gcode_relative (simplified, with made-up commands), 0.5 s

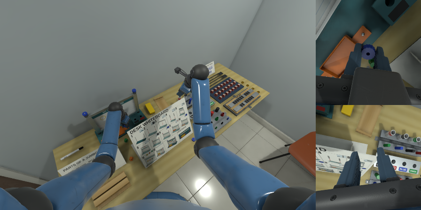R 659 -137 349, 38 20 -90, 82 -52 24, 33. L 581 226 92, 9 -5 -99, -40 -92 1, 26. Base. Head 0 52. Camera 106 0 918, 62 0 -78, 0 -100 0

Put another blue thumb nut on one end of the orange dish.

T2 G91 G1 X17.0 Y12.6 Z-6.1 A1.9 B2.8 C-0.5 S17.9
